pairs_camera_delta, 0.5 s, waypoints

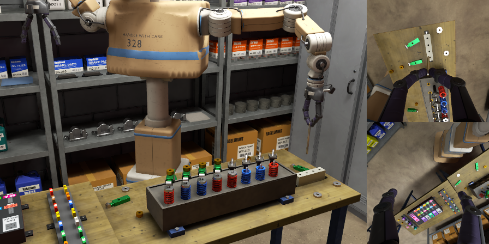R -539 -308 1427, 0 93 36, 97 9 -23, 126, tips 0 -74 146, 0 74 147. L 494 1 1463, 1 93 36, 33 33 -88, 1, tips 0 10 145, 0 -8 146. Base. Camera 1582, 0 -93 -35

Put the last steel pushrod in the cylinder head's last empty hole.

R: position x=+0 y=+0 z=+0 rotation rx=+0.0 ry=+0.0 rz=-0.1 | L: position x=-109 y=+15 z=-34 rotation rx=-0.4 ry=-31.6 rz=-11.4 grip=-1 thumb thumb_x=+0 thumb_y=-15 thumb_z=-7 index index_x=+0 index_y=+23 index_z=-12 | base forward=+0 left=+0 turn_left=+0.0
